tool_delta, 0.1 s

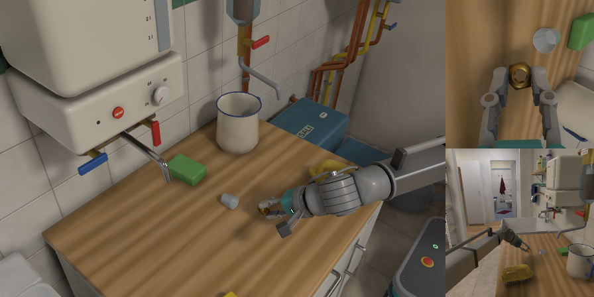R 114 700 621, -65 66 38, -58 -75 33, 19. Camera 1613, 1 64 77, 100 -1 0

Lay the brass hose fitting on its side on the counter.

R509502501502489468491
